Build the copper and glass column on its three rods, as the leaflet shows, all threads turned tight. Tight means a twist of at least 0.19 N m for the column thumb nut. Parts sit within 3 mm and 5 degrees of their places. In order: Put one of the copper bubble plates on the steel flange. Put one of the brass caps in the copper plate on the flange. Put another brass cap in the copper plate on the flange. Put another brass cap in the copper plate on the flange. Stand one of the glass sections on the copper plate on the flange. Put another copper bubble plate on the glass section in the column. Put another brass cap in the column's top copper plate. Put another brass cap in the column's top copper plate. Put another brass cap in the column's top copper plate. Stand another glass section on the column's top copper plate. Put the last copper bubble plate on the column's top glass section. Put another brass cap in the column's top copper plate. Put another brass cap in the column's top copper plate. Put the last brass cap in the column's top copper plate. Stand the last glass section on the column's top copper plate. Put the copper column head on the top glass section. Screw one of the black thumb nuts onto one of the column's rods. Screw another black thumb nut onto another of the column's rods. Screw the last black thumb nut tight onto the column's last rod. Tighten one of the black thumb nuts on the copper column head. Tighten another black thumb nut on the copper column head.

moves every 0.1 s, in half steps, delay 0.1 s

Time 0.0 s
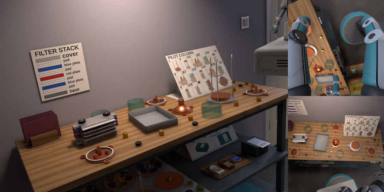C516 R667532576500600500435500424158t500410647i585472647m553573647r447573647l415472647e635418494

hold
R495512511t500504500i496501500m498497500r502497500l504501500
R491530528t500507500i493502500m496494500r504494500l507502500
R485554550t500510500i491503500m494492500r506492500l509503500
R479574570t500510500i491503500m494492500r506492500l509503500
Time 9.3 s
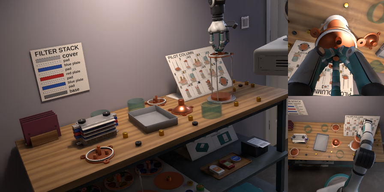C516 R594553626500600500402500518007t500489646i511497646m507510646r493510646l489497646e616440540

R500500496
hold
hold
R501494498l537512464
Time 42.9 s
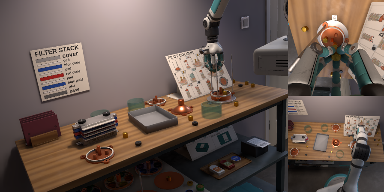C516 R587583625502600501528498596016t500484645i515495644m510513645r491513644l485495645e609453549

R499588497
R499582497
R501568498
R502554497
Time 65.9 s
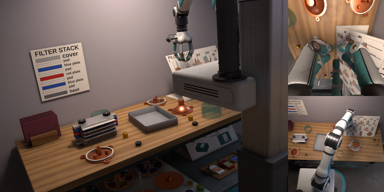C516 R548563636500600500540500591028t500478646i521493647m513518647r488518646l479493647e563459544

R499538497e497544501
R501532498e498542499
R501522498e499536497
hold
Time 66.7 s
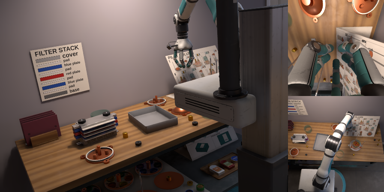C516 R547571636500600500540500591028t500478646i521493647m513518647r488518646l479493647e563470543

R479498503500496500500
R453500510501490498500
R424508515501486498500
R404518519500482500500
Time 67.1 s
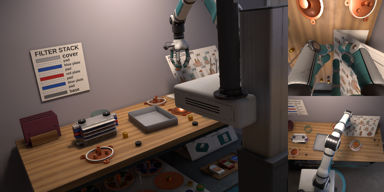C516 R541572638500600500536500593028t500478646i521493647m513518647r487518646l479493647e561471544

R395534522500480500500
R398550522500482500500
R406566520500484500500
R414576518502484501500
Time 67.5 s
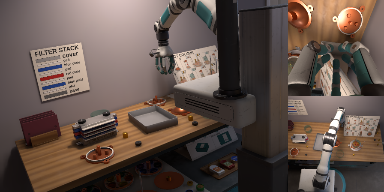C516 R518580643501600500523500597028t500478646i521493647m513518647r488518646l479493647e550483551

R425580516502486501500
R437574512502488501500
R462562507502492501500
R483544504
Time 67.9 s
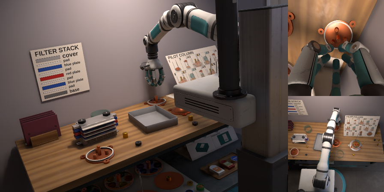C516 R503597646501600500513500599028t500478646i521493647m513518647r488518646l479493647e541502556

R497520501
R501504498
hold
hold
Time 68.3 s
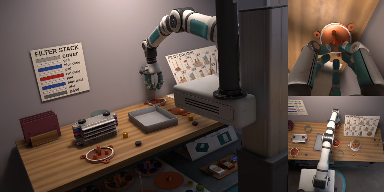C516 R502602647501600500513499599028t500478646i521493647m513518647r488518646l479493647e540507557

R503518499
R504538498
R502552497
R501552498
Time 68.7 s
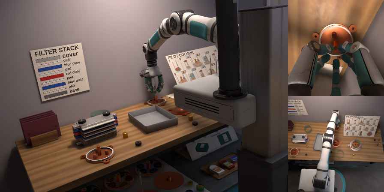C516 R502607647501600500513500599028t500478646i521493647m513518647r488518646l479493647e540510558

R502546497
R504534498
R503516499
hold
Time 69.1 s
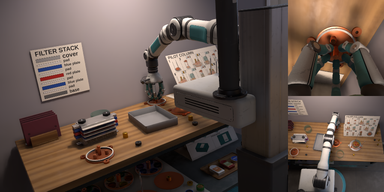C516 R502616647501600500513500599028t500478646i521493647m513518647r488518646l479493647e539516559

hold
hold
Rt500503500i496501500m498497500r501498500l503501500
Rt500505500i495502500m497496500r502496500l505502500
Rt500505500i495502500m497496500
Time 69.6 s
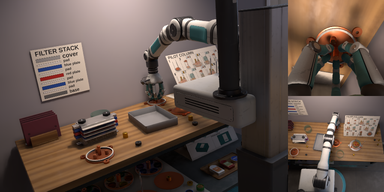C516 R502617647501600501513499599025t500479647i519494647m512517647r488517646l480493647e539516559

Rt500505500i494502500m497496500r502496500l505502500
Rt500505500i494502500m497496500r503496500l505502500
Rt500505500i494502499m496495500l505502500
Ri496501499m496495499r503496500l506502499
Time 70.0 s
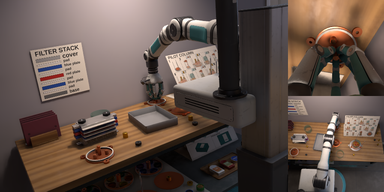C516 R502617647501600500513499599014t500486647i513496648m509512647r491513647l486496647e539516559

Rt500499499i499500499r503496500l501500499
Rt500502499i496501498m498497498r501499499l503501498
Rt500514492i481506488m489485488r510487489l518506488
Rt500524485i468510475m481474476r518476477l532510476
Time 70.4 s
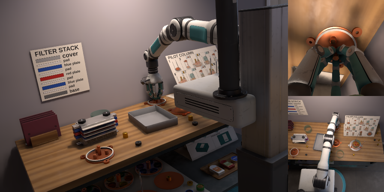C516 R502617647501600500513499599010t500486647i513496647m508510647r492511647l487496647e539516559

Rt500530478i461512464m476468465r522470467l539512465
Rt500528478i462512465m477468465
Rl538510465
hold
Rt500527479
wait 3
R502494497
hold
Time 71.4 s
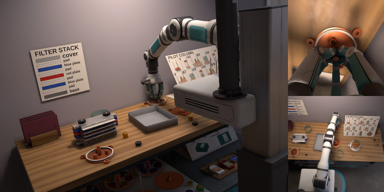C516 R502617647501600500513499599007t500489646i510497646m506509646r493510646l488497646e539516559

R501494498
hold
hold
R501466498
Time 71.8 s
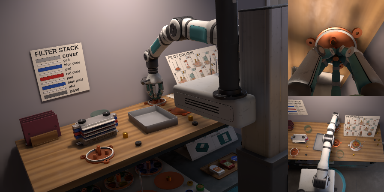C516 R502617647501600500513499599007t500489646i510497646m506509646r493510646l488497646e539516559

R503436495
R502408482
R507392464r521469467l538509465
R517384449499502502500
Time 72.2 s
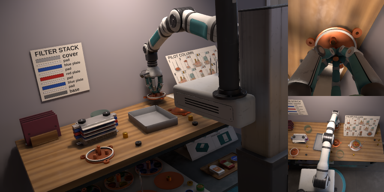C516 R502604644501600501513499599007t500489646i510497646m506509646r493510646l488497646e540506557

R531386441499508502500
R560396451498518499500
R587404468498526499500
R605412482498532499500
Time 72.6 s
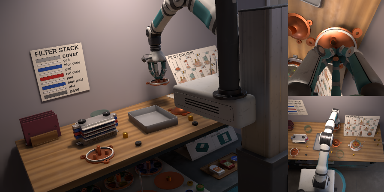C516 R511581634500600501521499598007t500489646i510497646m506509646r493510646l488497646e545481547

R610414488500534500500
R611416491500534500500
R612418489498534499500
R610418488498536499500
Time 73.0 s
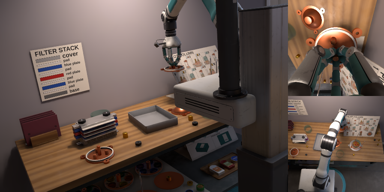C516 R534564631500600501545499590007t500489646i510497646m506509646r493510646l488497646e557467539

R612418489498536499500
R615424488498536499500
R617432488501536498500
R622444488501538498500
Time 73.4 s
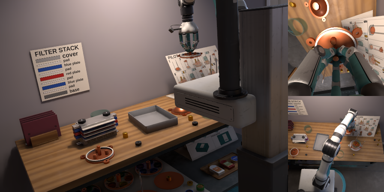C516 R558548629500600500567500574007t500489646i510497646m506509646r493510646l488497646e567459532

R626456489498540499500
R625474488498540499500
R616488487501536498500
R581506488501526498500
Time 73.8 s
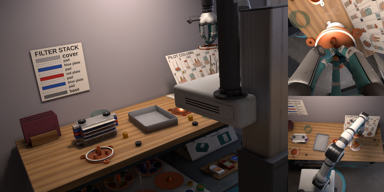C516 R585541627500600500585500552007t500489646i510497646m506509646r493510646l488497646e576456528

R545518493500514500500
R517514496
hold
R498494496501500498500i463510466r520469467l539509466
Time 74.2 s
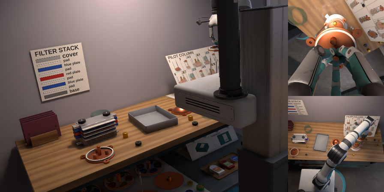C516 R594544626500600500590500544007t500489646i510497646m506509646r493510646l488497646e581456528

hold
hold
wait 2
R499496497
hold
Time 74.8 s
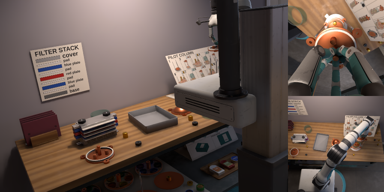C516 R594544626501600500590499544007t500489646i510497646m506509646r493509645l488497646e580456528

hold
hold
R499514497
R499532497500498500500m479468466
R499534497
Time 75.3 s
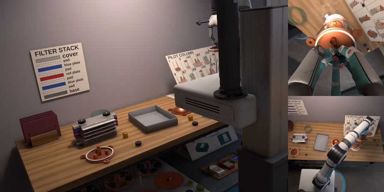C516 R594546626501600500590499544007t500489646i510497646m506509646r493509645l488497646e580456528

R499522497
R500514496502500501500
R500510496
R500508496
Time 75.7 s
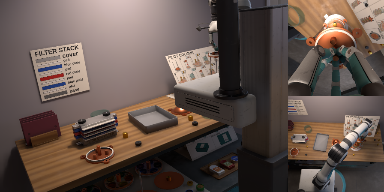C516 R594553626501600500590500544007t500488646i510497646m506509646r493509645l488497646e581458530

R499506497
R499502497
hold
hold
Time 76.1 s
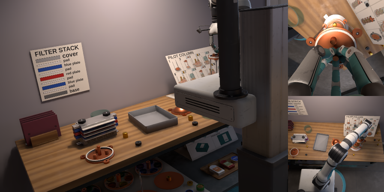C516 R594555626500600500590500544007t500488646i510497646m506509646r493509645l488497646e581458530

hold
R499516497
R499540497
R499560497
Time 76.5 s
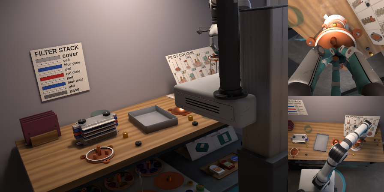C516 R594558626500600500590500544007t500489646i510497646m506509646r493509645l488497646e581458531

R499566497
R499572497
R499572497
R500572496
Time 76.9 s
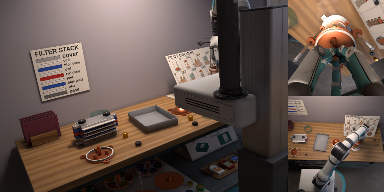C516 R594574626500600500590500544007t500488646i510497646m506509646r493509645l488496646e581462536

R500570496
R499558497
R499544497
R499528497
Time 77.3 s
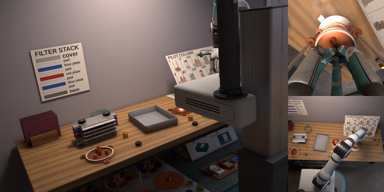C516 R594589626500600500590500544007t500488646i510497646m506509646r493509645l488496646e582468542

R499516497
R499504497i463510465l539510464
hold
hold
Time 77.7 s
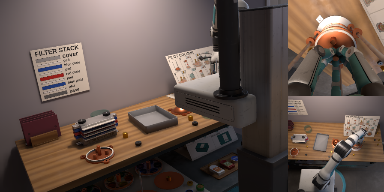C516 R594593626500600500590500544007t500488646i510497646m506509646r493509645l488496646e583470544

R499502497t500515491i478505485m488482486r512482486l522506485
Rt500499500i499500500m500499500r500499500l501500500
R499500497i501500500m500501500r500501500l500499500
Rl500500499
Rt500500499i500500499m500500499r500500499l500500499
R499498497i500500499m500500499r500500499l500500499
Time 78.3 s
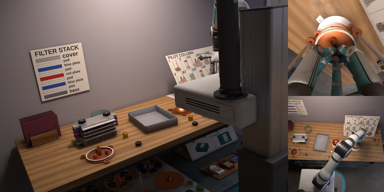C516 R594593626500600500590500544011t500486647i512496647m507511647r492511646l486496647e583470544

R500492496t500495499i504498499m503503499r497503499l496498499
R500484496t500490500i510497499m506508499r494508500l492497499
R499464497t500490501i511496500m507509500r493509501l491497500
R501442498t500494501i508498501r496506501
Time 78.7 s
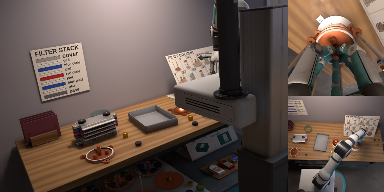C516 R594591626500600500590500544019t500481646i516495646m510514646r489514645l483495646e582469543

R501414498i503499501m502503501r499502501l497499501
R499390497
R498374496
R490376489
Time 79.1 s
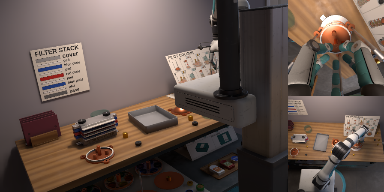C516 R594574626500600500590499544033t500475647i523493647m514520646r485520647l477493647e582463536

R468404460499504502500
R444440433497508501500
R425480413498508499500
R421514406500508500500
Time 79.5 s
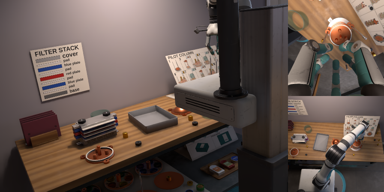C516 R587554618500600500591500542033t500475647i523493647m514520647r486520647l477493647e578453524

R422540407500510500500
R426554412499510502500
R430564417499508502500
R433570419500508500500
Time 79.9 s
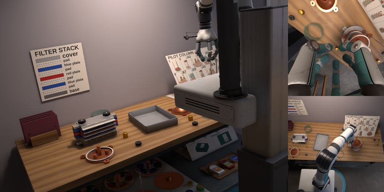C516 R570561599501600500593499536033t500475647i523493647m514520647r486520647l477493647e573447511

R433572419500508500500
R433572419499508502500
R434572422499508502500
R436572423499508502500
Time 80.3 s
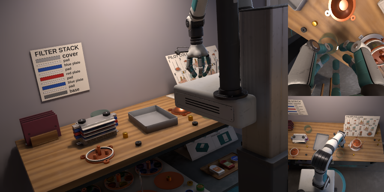C516 R555577581501600500595499530033t500475647i523493647m514520647r486520647l477493647e569446507

R439570425499508502500
R445566434499506502500
R464554456502504501500
R484542477
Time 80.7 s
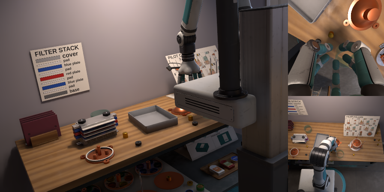C516 R542592566501600500597499525033t500475647i523493647m514520647r486520647l477493647e562447510

R497524491
R500508496499500502500
R503498499
hold
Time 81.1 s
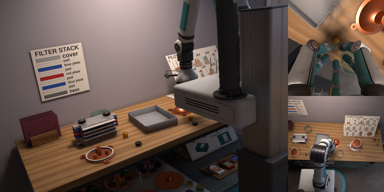C516 R539599563501600500597499524033t500475647i523493647m514520647r486520647l477493647e560449513

hold
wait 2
R504500500
hold
hold
